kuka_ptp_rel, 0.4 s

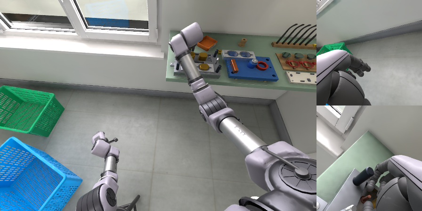R joints 42 25 75 -3 -89 30, 609 -542 848, -5 -5 -100, 72 -70 0, 8, tips 15 30 108, 22 63 110, 5 44 74, -11 41 66, -27 37 60. L joints 40 -14 4 -62 -16 62, 617 80 479, 0 0 -100, -100 0 0, 96, tips 15 12 123, 26 -105 124, 5 -106 125, -16 -106 122, -40 -102 103. Torso joints 288. Base. Camera 212 -41 1384, 39 -31 -87, -62 -78 0

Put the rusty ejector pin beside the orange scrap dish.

R: PTP_REL {A1 0.04, A2 -0.03, A3 -0.09, A4 -0.12, A5 0.01, A6 0.12}
R: GRIP(0.2)
R: SET_thumb({thumb_x -0.2, thumb_y 5.4, thumb_z 0.3})
R: SET_index({index_x -0.7, index_y -5.1, index_z 0.2})
L: PTP_REL {A1 0.10, A2 0.02, A3 -0.24, A4 -0.36, A5 0.09, A6 0.40}
